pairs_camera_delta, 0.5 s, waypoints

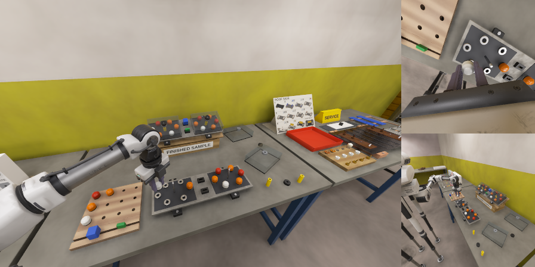R -167 200 522, -1 85 53, 54 -44 71, 26. Base. Camera 582, 0 -85 -53

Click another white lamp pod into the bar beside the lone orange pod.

position x=+91 y=+24 z=+19 rotation rx=+0.4 ry=+0.2 rz=-0.4 grip=-10 | base forward=+0 left=+0 turn_left=+0.0
